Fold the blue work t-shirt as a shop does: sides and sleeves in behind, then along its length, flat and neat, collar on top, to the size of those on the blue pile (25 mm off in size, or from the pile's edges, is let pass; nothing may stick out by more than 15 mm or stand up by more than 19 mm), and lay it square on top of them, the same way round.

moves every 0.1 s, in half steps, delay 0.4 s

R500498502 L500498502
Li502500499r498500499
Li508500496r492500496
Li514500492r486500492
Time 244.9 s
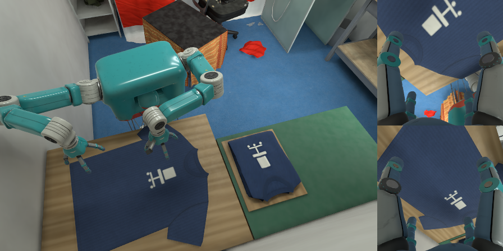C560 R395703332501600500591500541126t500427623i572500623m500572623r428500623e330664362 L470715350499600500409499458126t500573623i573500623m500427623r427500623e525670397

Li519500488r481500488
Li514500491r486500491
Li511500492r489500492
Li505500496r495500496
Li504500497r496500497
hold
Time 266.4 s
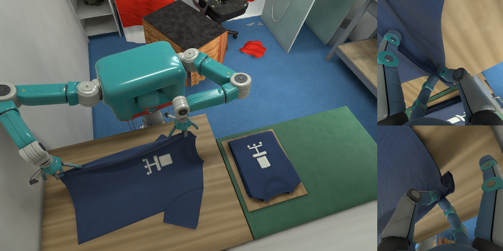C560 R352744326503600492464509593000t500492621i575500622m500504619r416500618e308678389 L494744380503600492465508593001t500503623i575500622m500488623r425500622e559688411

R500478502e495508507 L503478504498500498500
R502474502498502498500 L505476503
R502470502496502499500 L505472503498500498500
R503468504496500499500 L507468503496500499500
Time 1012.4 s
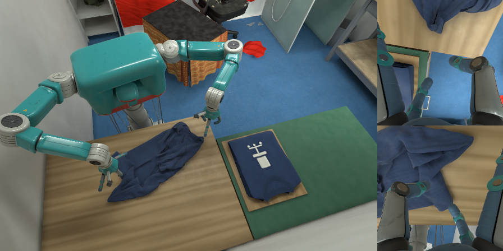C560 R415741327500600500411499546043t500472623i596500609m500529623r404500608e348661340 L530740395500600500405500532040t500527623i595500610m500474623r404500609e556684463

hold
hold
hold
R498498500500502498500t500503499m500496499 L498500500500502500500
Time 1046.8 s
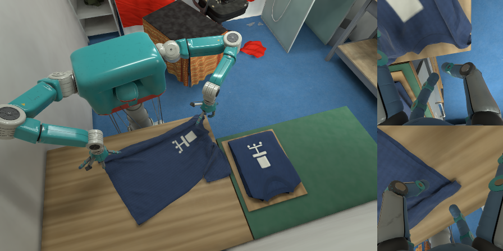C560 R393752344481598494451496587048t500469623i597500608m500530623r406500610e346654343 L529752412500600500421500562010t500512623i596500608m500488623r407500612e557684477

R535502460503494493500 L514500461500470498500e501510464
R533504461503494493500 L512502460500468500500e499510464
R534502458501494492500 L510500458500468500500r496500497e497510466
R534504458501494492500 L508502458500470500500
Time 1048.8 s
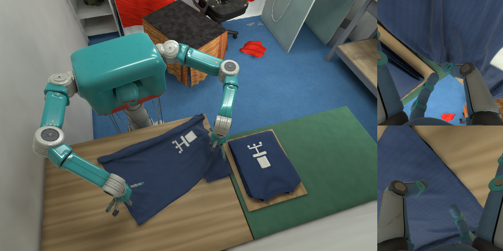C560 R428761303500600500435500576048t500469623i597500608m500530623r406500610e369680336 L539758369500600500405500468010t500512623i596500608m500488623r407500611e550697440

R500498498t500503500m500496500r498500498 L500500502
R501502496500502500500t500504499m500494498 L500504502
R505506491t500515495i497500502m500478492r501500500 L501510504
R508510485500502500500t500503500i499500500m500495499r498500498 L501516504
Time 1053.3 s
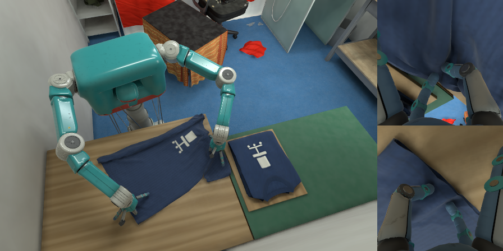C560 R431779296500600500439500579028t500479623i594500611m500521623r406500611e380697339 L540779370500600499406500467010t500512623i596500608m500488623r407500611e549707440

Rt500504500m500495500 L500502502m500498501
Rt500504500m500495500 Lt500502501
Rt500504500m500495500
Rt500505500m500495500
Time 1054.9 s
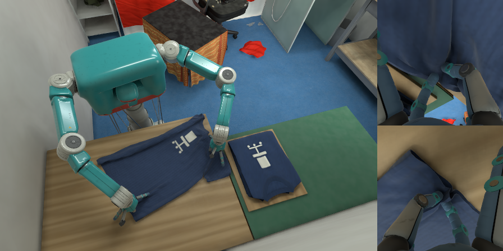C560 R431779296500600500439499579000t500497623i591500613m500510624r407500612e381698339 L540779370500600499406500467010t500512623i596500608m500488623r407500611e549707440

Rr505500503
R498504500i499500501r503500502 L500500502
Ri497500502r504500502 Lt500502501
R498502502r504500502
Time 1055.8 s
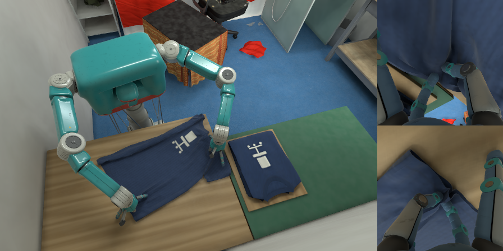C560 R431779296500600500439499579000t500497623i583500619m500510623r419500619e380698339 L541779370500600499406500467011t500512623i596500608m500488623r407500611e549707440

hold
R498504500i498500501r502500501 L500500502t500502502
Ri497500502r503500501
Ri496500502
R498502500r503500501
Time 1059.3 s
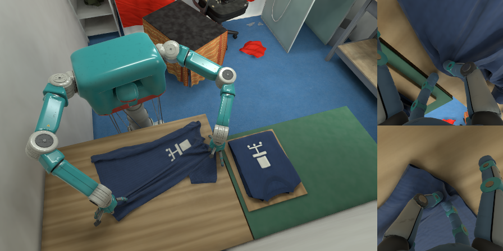C560 R407772292493599492447503585000t500497623i575500622m500510623r423500621e359684335 L540779369500600499405499467014t500515624i596500608m500487624r407500611e548707440

hold
Lt500494497
hold
hold
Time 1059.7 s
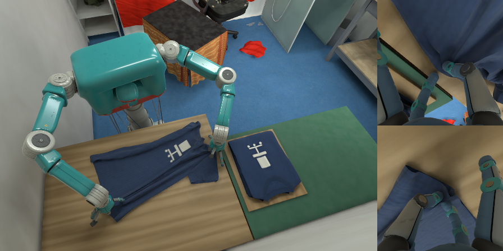C560 R404772292492599492448503585000t500497623i575500622m500510623r423500621e358683335 L540779369500600499405499467012t500514624i596500608m500488624r407500611e548707440

hold
hold
Lt500501501
Lt500503502
Lt500504502m500499500
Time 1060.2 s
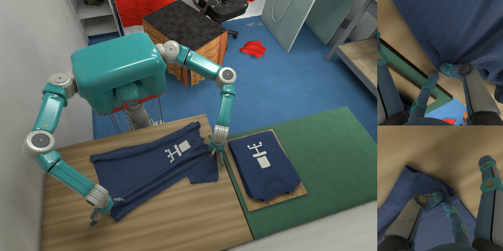C560 R404772292492599492448503585000t500497623i575500622m500510623r423500621e358683335 L540779370500600499405500467008t500510622i596500608m500488623r406500611e548707440

hold
hold
Lt500501500
hold
hold
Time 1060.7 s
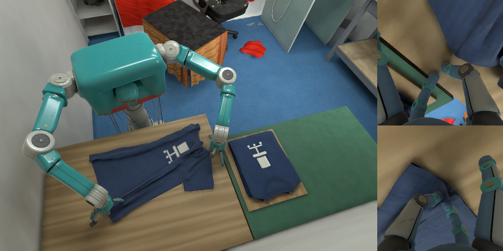C560 R404772291492599492448503585000t500497623i575500622m500510623r424500621e358683335 L540779370500600499406500467009t500511623i596500608m500488623r406500611e548707440

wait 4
L500494500t500505500m500495500
L498488500t500513500m500487500
L496480499500498500500t500517500m500483500
L493472495500496500500
L491468491500496500500
L488468490500496500500
L482476487500496500500
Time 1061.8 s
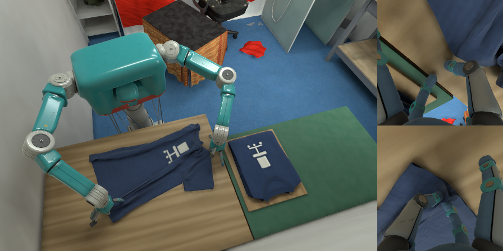C560 R404772291492599492448503585000t500497623i575500622m500510623r424500621e358683335 L540778370500600500406500467025t500520623i596500608m500481623r406500611e549707440

L477484483500494500500
L475490482500492500500
L470492478500494500500
L466492475500494500500
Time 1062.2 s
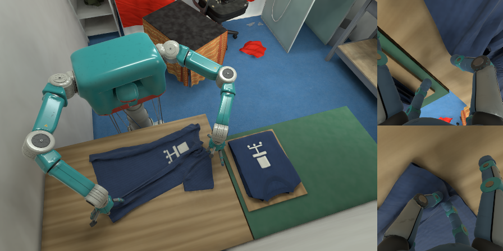C560 R404772291492599492448503585000t500497623i575500622m500510623r424500621e358683335 L538772367500600500407500464045t500530623i596500608m500471623r406500611e548704438

L464494475500494500500
L468496478500494500500
L473498482500494500500
L475508483
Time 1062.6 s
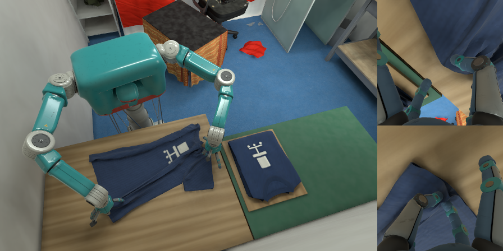C560 R404772291492599492448503585000t500497623i575500622m500510623r424500621e358683335 L532770363500600500409500460046t500530623i596500608m500470623r406500611e546704434

L480516487500498498500
L484522490500498500500
L487522494500498500500
L491516497
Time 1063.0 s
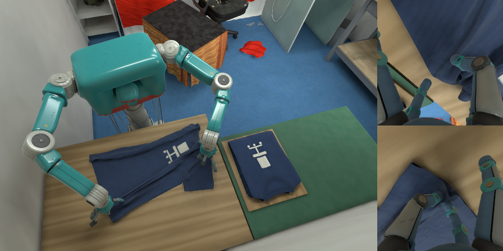C560 R404772291492599492448503585000t500497623i575500622m500510623r424500621e358683335 L525771357500600500411500455046t500530623i596500608m500470623r406500611e541705427

L496508499
hold
hold
hold
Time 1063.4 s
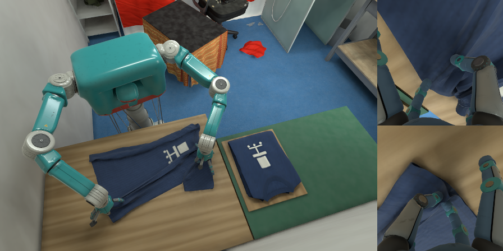C560 R404772291492599492448503585000t500497623i575500622m500510623r424500621e358683335 L522776355500600501411500454046t500530623i596500608m500470623r406500611e539708424

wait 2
L498500502498498500500
L498504502
L498506502
L498506500
L498506500
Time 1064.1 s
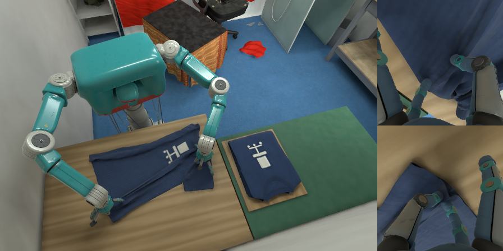C560 R404772291492599492448503585000t500497623i575500622m500510623r424500621e358683335 L522777355500600500411500454046t500530623i596500608m500470623r406500611e538709424

L500506502
L500506502
L498506502
L500496502
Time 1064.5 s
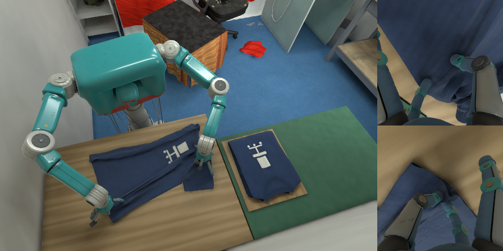C560 R404772291492599492448503585000t500497623i575500622m500510623r424500621e358683335 L522778355500600500411500454046t500530623i596500608m500470623r406500611e538709424

L500496502
hold
hold
hold
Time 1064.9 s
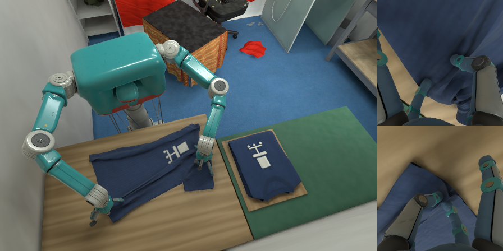C560 R404772291492599491448503585000t500497623i575500622m500510623r424500621e358683335 L522779355500600499411500454046t500530623i596500608m500470623r406500611e538710424

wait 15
Lm500499501
hold
hold
hold
Lt500495500m500506500
L498500500
Lt500495500m500506500
L498500502t500495500m500506500
Lt500495500m500506500
L500502502t500495500m500506500
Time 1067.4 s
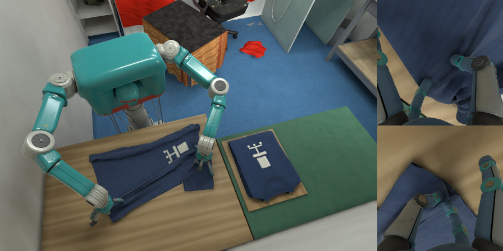C560 R404772291492599492448503585000t500497623i575500622m500510623r424500621e358683335 L522779355500600500411500454044t500529623i596500608m500471624r406500611e538710424

Lt500495500m500506500
Lt500495500m500506500
Lt500495500m500506500
Lt500495500m500506500
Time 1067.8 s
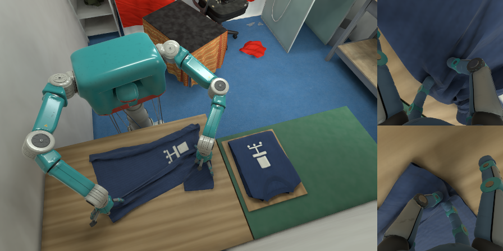C560 R404772291492599492448503585000t500497623i575500622m500510623r424500621e358683335 L522779355500600500411500454029t500522623i596500608m500479623r406500611e538710424

Lt500494500m500506500r498500498
Lt500494500m500506500
Lt500494500m500506500
Lt500494499m500506499
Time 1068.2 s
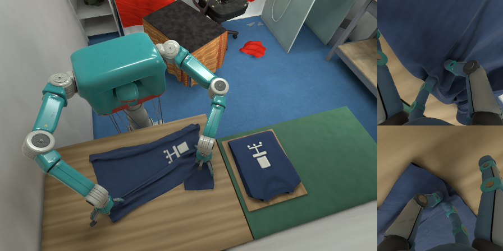C560 R404772291492599492448503585000t500497623i575500622m500510623r424500621e358683335 L522779355500600499411500454019t500517623i596500608m500484623r406500611e538710424

Lt500494499m500506499
Lt500494499m500507500
L498500502t500498500m500507502
Lt500488493i499500501m500517490r498500498
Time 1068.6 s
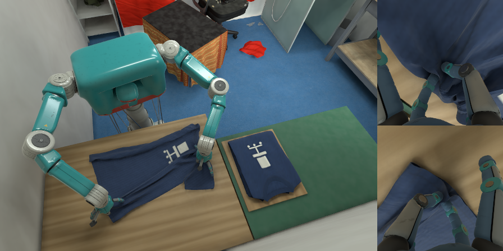C560 R404772291492599492448503585000t500497623i575500622m500510623r424500621e358683335 L522779355500600499411500454006t500511624i596500608m500491624r406500611e538710424

Lt500474482i497500503m500533471r501500500
Lt500465470i495500504m500541449r503500502
L498502502i495500504r504500503
Li495500504r504500503
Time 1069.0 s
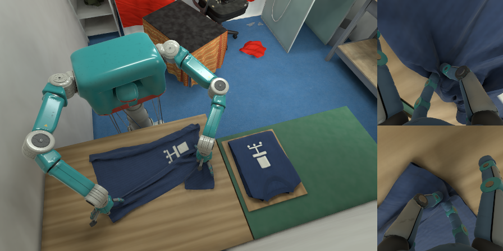C560 R404772291492599492448503585000t500497623i575500622m500510623r424500621e358683335 L522778355500600499411500454002t500509625i596500608m500494626r406500611e538710424

Li495500504
Li494500504r501500501
Li494500504
Li494500504r501500500
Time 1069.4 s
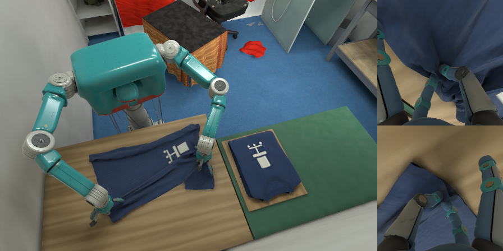C560 R404772291492599492448503585000t500497623i575500622m500510623r424500621e358683335 L522779355500600499411500454000t500507624i592500612m500493625r412500615e538710424

Li494500503
Li494500503
Li494500503r504500503
Li495500503r506500503
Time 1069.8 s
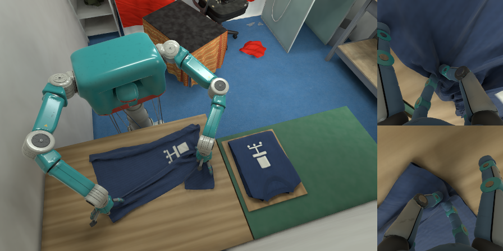C560 R404772291492599492448503585000t500497623i575500622m500510623r424500621e358683335 L522779355500600499411500454000t500507623i586500616m500493625r414500617e538710424

Li496500502r505500503
Lr501500501
Lr503500501
Lr502500501
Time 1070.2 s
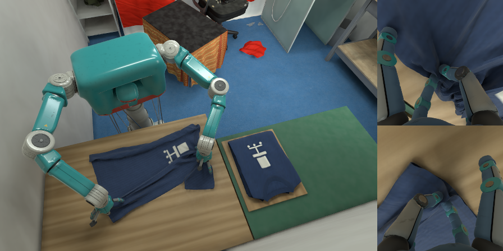C560 R404772291492599492448503585000t500497623i575500622m500510623r424500621e358683335 L522779355500600499411500454000t500507623i579500620m500493625r415500617e538710424

Lr500500499
Lr502500501
hold
Lr505500502
Lr503500502
Lr503500501
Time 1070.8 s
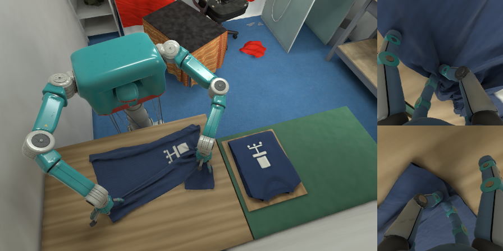C560 R404772291492599492448503585000t500497623i575500622m500510623r424500621e358683335 L522779355500600500411500454000t500507623i575500622m500493625r419500619e538710424

Lr503500501
Lr502500501
Lr502500501
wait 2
R500494502 L500498502
R502492502 L502494502
R502488502 L506486501
R504484501 L508476501
R507478503 L510466499
R509472503500500498500 L512460498
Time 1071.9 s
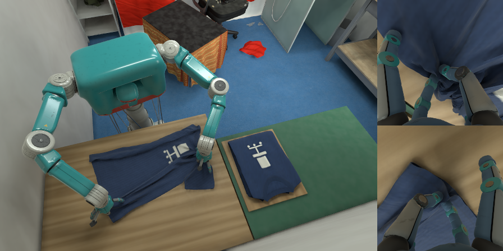C560 R404772291492599492448503585000t500497623i575500622m500510623r424500621e358683335 L522778355500600500411500454000t500507623i575500622m500493625r423500621e538709424

R509470503 L514456498
R511470504 L516454498
R513468504502500500500 L518452495
R513468504 L518452495
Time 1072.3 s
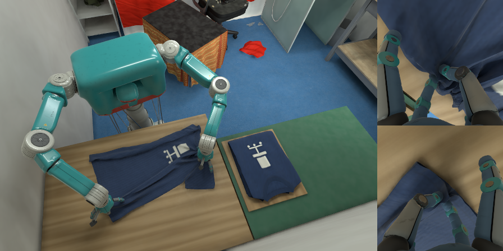C560 R405770292492599492448503585000t500497623i575500622m500510623r424500621e358682335 L523774355500600500411500454000t500507623i575500622m500493625r424500622e539707424

R513470504 L520454497502500500500
R513470506500502502500 L519454495
R515470506501502504500 L519454495
R515470504 L521454495
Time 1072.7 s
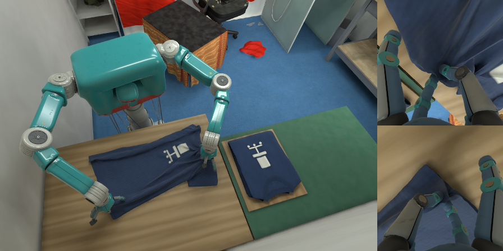C560 R408763292493599492448503585000t500497623i575500622m500510623r424500621e358679335 L527765354500600499411500454000t500507623i575500622m500493625r424500622e540702425

R517470504500500502500 L521454495
R517470506 L521454495
R517470506500500502500 L523454494
R515472504 L523454492
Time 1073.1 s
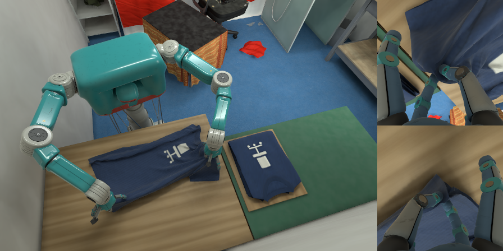C560 R411757293491599493448501586000t500497623i575500622m500510623r424500621e360676336 L531755352500600500411500454000t500507623i575500622m500493625r424500622e540698424

R517474504500500502500 L521458493
R515476506501500504500 L519462495
R513478504 L518470495
R509484505 L514476496
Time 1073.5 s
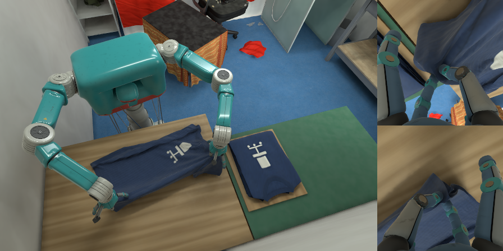C560 R415751294490599493448500586000t500497623i575500622m500510623r424500621e364673337 L537745351500600500411500454000t500507623i575500622m500493625r424500622e540692423

R507488503 L508482499
L504488499
R500494502 L502492502
hold
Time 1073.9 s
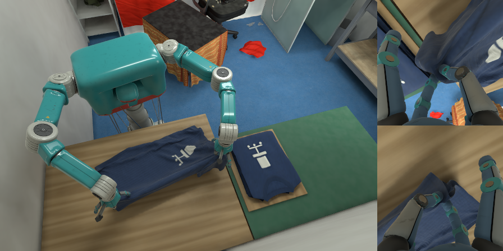C560 R418747294488599494448499586000t500497623i575500622m500510623r424500621e367672337 L541738349499600500411500454000t500507623i575500622m500493625r424500622e539689422

L500496502
hold
hold
hold
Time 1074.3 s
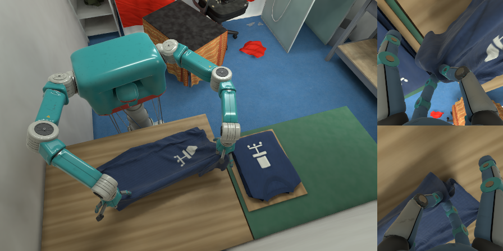C560 R419746295488599494448499585000t500497623i575500622m500510623r424500621e368672338 L542736349499600500411500454000t500507623i575500622m500493625r424500622e538688421

hold
hold
hold
hold
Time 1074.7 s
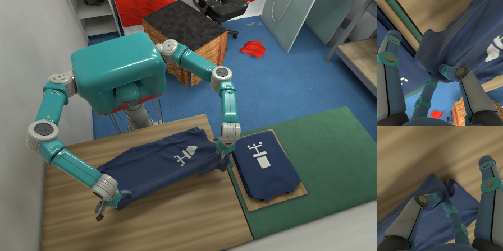C560 R419745295488599494448499586000t500497623i575500622m500510623r424500621e368671338 L542736349500600500411500454000t500507623i575500622m500493625r424500622e538688421

hold
hold
hold
hold
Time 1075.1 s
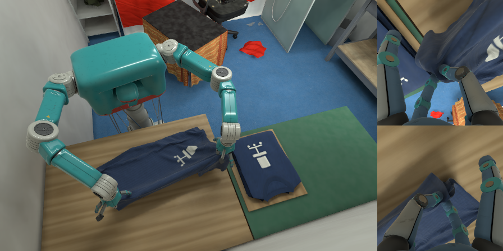C560 R419745294488599494448499586000t500497623i575500622m500510623r424500621e368671338 L542736349500600500411500454000t500507623i575500622m500493625r424500622e538688421

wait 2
L498498500
R498500500 L496502501
R494502499 L494506499
R492506499 L491512497
R490508498 L487518494
R487512496 L483522492500498500500
R483514494 L480526491
